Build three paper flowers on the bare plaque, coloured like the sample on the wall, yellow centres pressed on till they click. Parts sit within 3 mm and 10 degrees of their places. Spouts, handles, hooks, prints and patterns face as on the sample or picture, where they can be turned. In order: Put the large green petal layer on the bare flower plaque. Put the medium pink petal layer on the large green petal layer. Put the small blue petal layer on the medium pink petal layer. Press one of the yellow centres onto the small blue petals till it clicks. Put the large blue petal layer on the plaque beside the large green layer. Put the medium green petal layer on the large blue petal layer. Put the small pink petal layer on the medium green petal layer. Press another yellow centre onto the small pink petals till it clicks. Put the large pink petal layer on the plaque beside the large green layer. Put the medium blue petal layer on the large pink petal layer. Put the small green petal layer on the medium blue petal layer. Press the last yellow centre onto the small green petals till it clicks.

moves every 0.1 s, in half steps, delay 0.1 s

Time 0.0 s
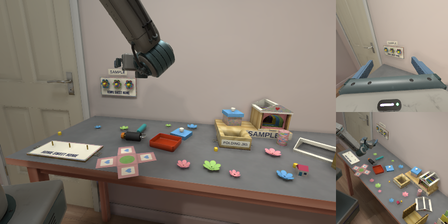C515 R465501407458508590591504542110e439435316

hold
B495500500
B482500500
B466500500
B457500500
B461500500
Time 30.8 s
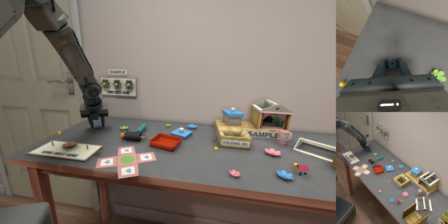C515 R413573440486586548596500528039e416458351

hold
hold
R500500500500500500497
hold
R500500500500500500497
hold
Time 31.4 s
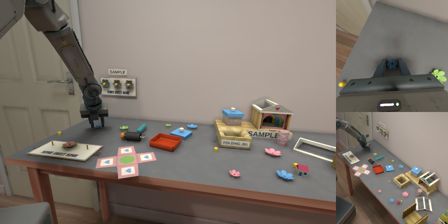C515 R413573440486586548596500528033e416458351

R500500500500500500497
hold
R500498500500500500497
hold
R500494500
R500492500
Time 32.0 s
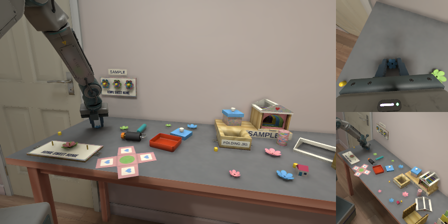C515 R413572440486586548596500528029e416458350

R500486500
R500478500
R500466494500498500500
R500454485500496500500
R499450468500490500500
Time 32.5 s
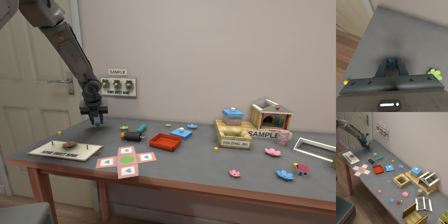C515 R413567439485586548596500529029e414454346

R495450446500484500500
R496458428500478500500
R492470419500476500500
R493484416497474499500e535464444
R491492412497472499500e534470447
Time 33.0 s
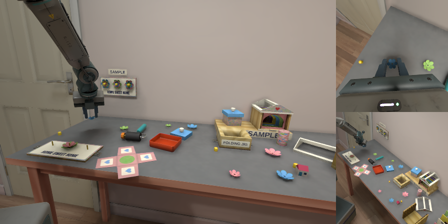C515 R412556423478586546590500544029e419443332

R494498409500472500500e529474451
R492502410501472502500e524478453
R492506410500472500500
R492510410498472501500
R494514418498474501500
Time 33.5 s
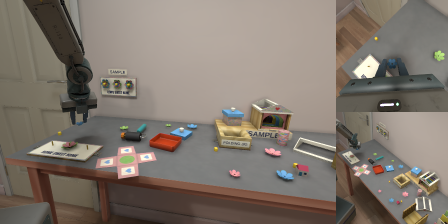C515 R410556400468586539576499565029e425437320

R493520431498476501500
R496522450500482500500
R497524467500488500500
R499524483
R500520494
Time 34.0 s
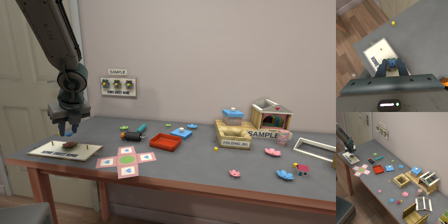C515 R409561386462586533565500576029e428437319

R499514498
hold
R500504500
R500502500
hold
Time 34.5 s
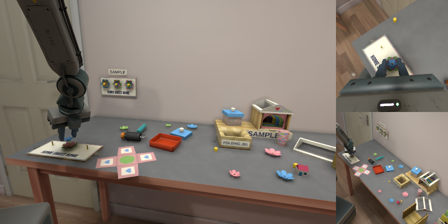C515 R408564386462586533565500576029e429438320

hold
hold
R500504500
R500508500
R500510500
R500508500
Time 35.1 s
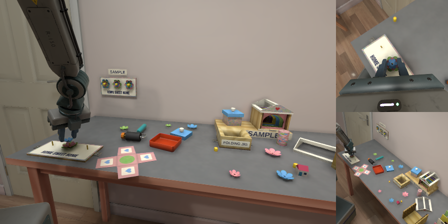C515 R408565386462586533565500576029e430438321

R500508500
R500510500
R500510500
R500508500
R500506500
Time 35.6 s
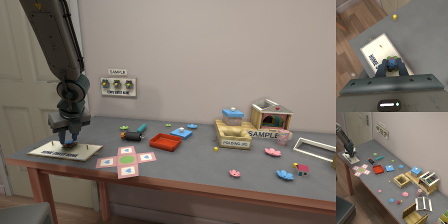C515 R408567386462586533565500576029e431440323

R500506500
hold
hold
hold
R500498500500498500510
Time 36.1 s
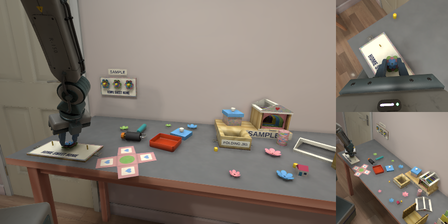C515 R408568386462586533565500576029e432440324

hold
R500496500500500500500
R500492500
R500484500
R498478501
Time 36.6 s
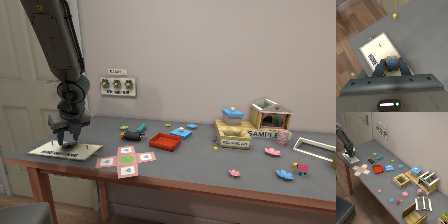C515 R408567386462586532564500576039e431439322

R494466507
R487460514500502500491
R468464533499506498500
R451474553497510499500
R436484570497514499500
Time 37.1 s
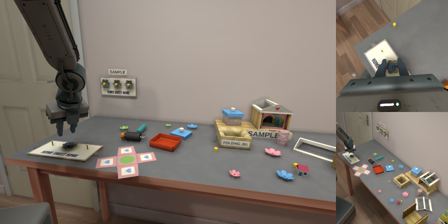C515 R404559390463587533566500575030e424437319

R430492577499516498500
R428500580499518498500
R429506580499518498500
R436516570497518499500
R446526557499516498500
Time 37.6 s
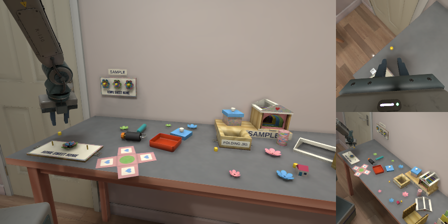C515 R386558410469588536576500564030e411442331

R462534540500512500500
R480536524500506500500
R492528512
R497520503
R500512500
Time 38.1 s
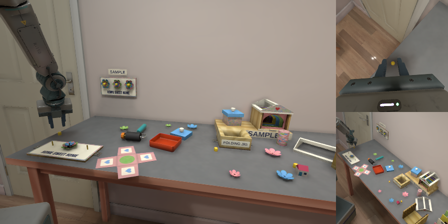C515 R379566418472588537581500559030e407448339

R502508499
hold
hold
hold
R503506501500502500500
R503512501
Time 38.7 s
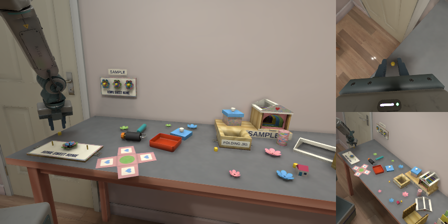C515 R379568418472588538581500559030e407448340

R503516501
R502516499
R500514500
R500514500
hold
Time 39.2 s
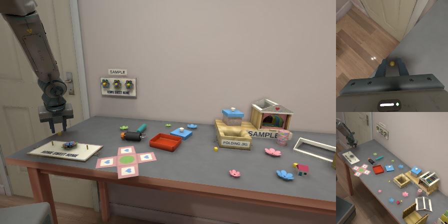C515 R380572418473588538581500558030e409451342

R500504500
R500502500
hold
hold
hold
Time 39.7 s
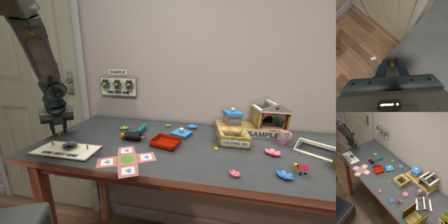C515 R380573418473588538581500558030e410451343

R500498500500500500470
hold
hold
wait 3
R500498500
R500494500
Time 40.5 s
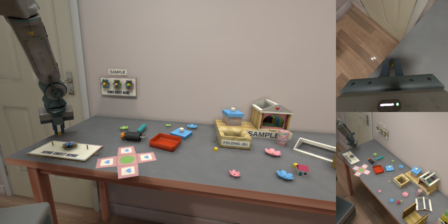C515 R380572418473588538581500558012e410451343

R500488500
R500480500
R501474497
R507462491
R515452483500504500500
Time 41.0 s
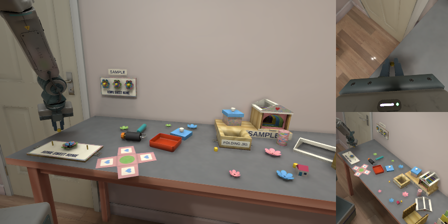C515 R380567417473588538581500558012e407448338

R528452469500508500500
R542460456500510500500
R551472446500512500500
R554482443500512500500
R553494441500514500500
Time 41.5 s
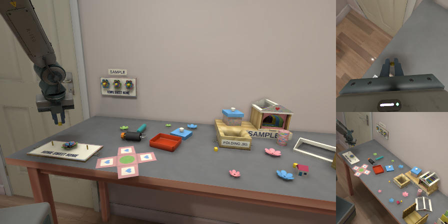C515 R391557406476588541586500551012e411439324

R556500442500514500500
R558504441499516498500
R556508442499516498500
R549512447500516500500e542490471
R542516456500512500500e549496484
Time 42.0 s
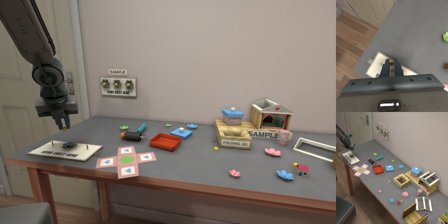C515 R404558391482588544592500538012e420435315

R529520471500508500500e544502497
R516522480498506501500e520504507
R509520490
R503514497
R502510499502500499500
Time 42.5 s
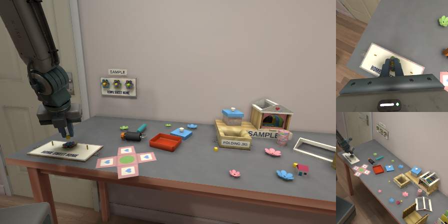C515 R409563387484589544594500534012e424435316

R500506500
R500504500
hold
hold
hold
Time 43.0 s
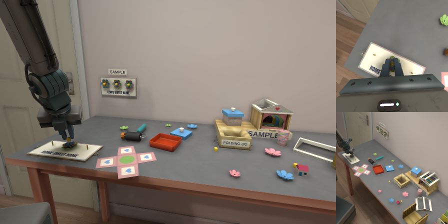C515 R409564386484588544594500534012e421435317

R500504500
R503508501
R502510499
R502510499
R500510500
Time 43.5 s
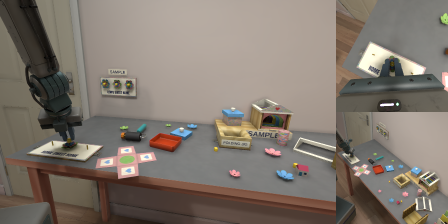C515 R409566386484588544594500534012e420436319

R498510501
R500508500
R500504500
hold
hold
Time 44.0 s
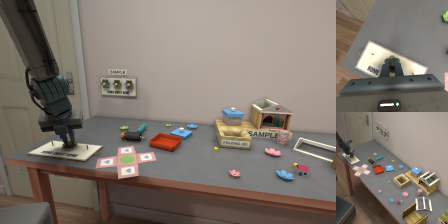C515 R409568386484588544594500534012e419437320

R499508503
R499514503
R500518504
R499524507
R499526507
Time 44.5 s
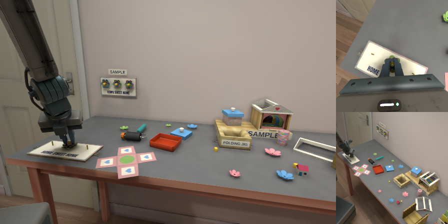C515 R409568386484588545594499534013e418437322

R499528507
hold
hold
hold
R499514503
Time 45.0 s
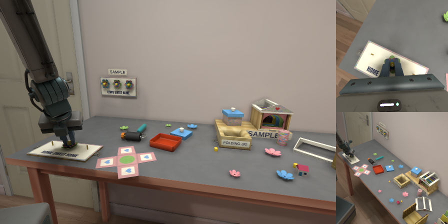C515 R409569387484588545594499534013e417438322

R501506502
R500502500
R500496500
hold
hold
